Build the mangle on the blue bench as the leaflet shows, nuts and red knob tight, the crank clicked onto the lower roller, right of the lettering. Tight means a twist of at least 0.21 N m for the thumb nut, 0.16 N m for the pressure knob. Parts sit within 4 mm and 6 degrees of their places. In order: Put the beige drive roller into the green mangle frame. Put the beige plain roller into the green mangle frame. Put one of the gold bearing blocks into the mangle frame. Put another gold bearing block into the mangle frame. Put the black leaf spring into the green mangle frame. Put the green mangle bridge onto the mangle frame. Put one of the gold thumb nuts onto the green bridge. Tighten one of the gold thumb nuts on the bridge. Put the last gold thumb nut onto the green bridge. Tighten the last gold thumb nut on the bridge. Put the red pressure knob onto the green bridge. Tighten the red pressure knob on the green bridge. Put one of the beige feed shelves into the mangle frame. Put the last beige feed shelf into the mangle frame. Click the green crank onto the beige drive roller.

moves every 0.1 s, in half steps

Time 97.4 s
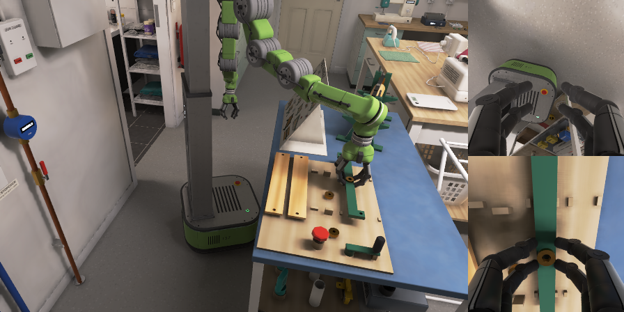C534 R602658465500600500598500479020t519482646i518519646m482519646r482482646e555592526 L499737721499598480591510540040t518528647i518473647m482473647r482527647e496632672

R516406543500504500500e504472525 Le501498498
R525406554500504500500e506472529
R530410565500504500500e509472533 Le500496503
R533408567500504500500e511468532 Le500500500
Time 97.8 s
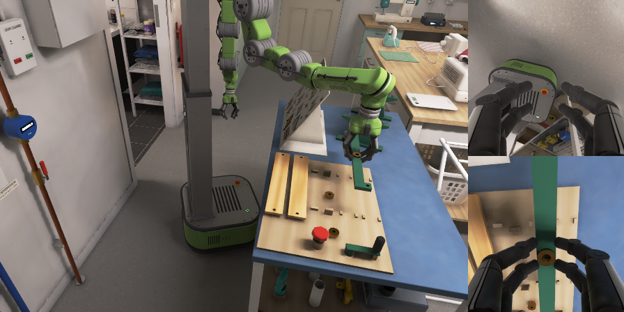C534 R608640477501600499597499476020t519482646i518519646m482519646r482482646e556587533 L499738721499598479591510540040t518528647i518473647m482473647r482527647e496631673

R532410569502506501500e513464531 Le500504497
R529410570502506501500e514462529
R529410570502506501500e514456529 Le500498503
R532408569t499539475i500449460e515450528 Le500500500
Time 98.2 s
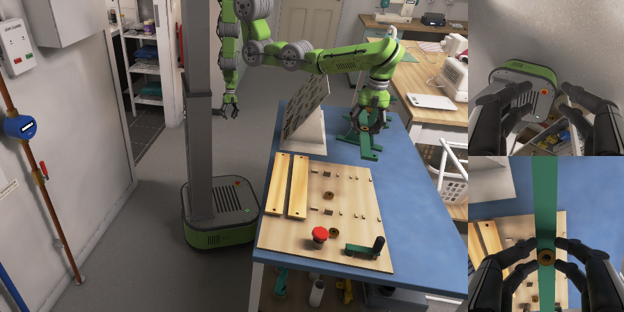C534 R615623491500600500596500472020t519482646i518519646m482519646r482482646e558580540 L499738721499598479591510540040t518528647i518473647m482473647r482527647e496631673

R532410569500504500500e516446526 Le500504497
R533416572500506500500e516448529 Le500504497
R533424577502506501500e516454529
R537440583502506501500e519462533 Le500498503
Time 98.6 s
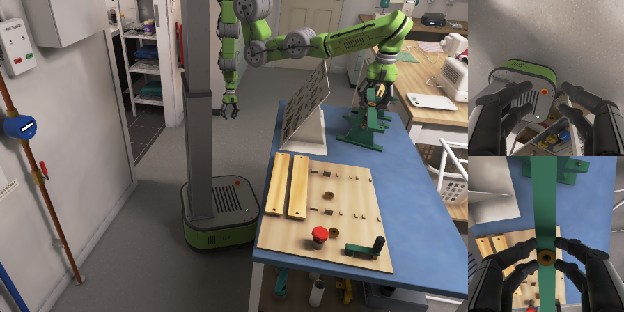C534 R622608506500600500595500469020t518482646i518519646m482519646r482482646e561571546 L499737721499598479591510540040t518528647i518473647m482473647r482527647e496631672

R541456588500506500500e519474535
R542474596500508500500e520488538
R545482600501508498500e521496539
R546490601501506498500e524500539
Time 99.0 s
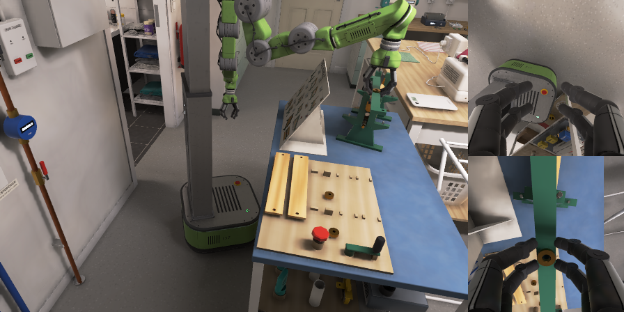C534 R631605523500600500593500464020t518482646i518519646m482519646r482482646e565569554 L499738721499598479591510540040t518528647i518473647m482473647r482527647e496631672

R546492601500506500500e527500538
R546492601500506500500e530498538
R543492602501508498500e528492540
R543492602501508498500e531492539
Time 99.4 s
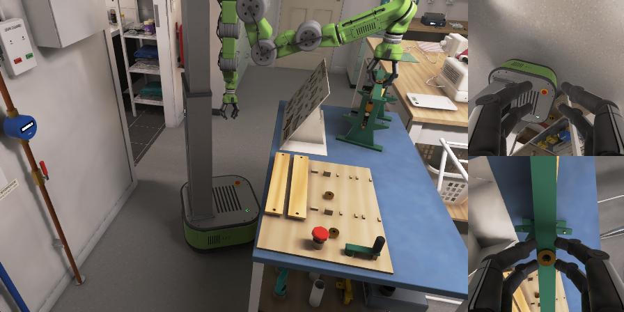C534 R642605547500600500591500459020t518482646i518519646m482519646r482482646e570569562 L499737721499598479591510540040t518528647i518473647m482473647r482527647e496631672

R545492600501506498500e536494540
R545492600501506498500e538492539
R544492597501508498500e537488541
R540494589e537492538
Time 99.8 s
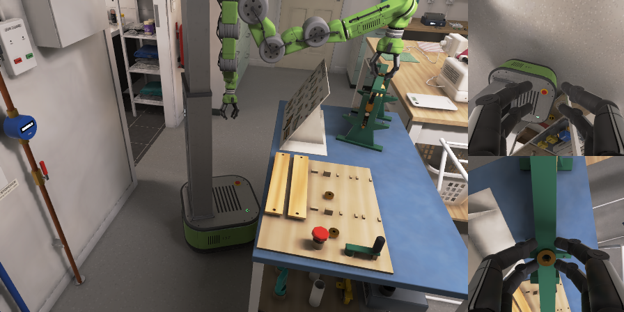C534 R652605568499600500589501454020t518482646i518519646m482519646r482482646e578567571 L499738721499598479591510540040t518528647i518473647m482473647r482527647e496632672

R532492576501504498500e533498533 Le502496504
R522492555501504498500e524500525
R513492534e516498516
R502494514e507498507
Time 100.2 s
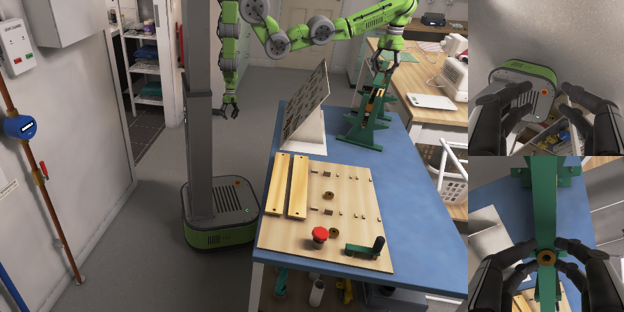C534 R657605578499600500588501452020t518482646i518519646m482519646r482482646e583567577 L499738722499598479591510540040t518528647i518473647m482473647r482527647e496632672

Re503498502
R497492498
hold
hold
hold
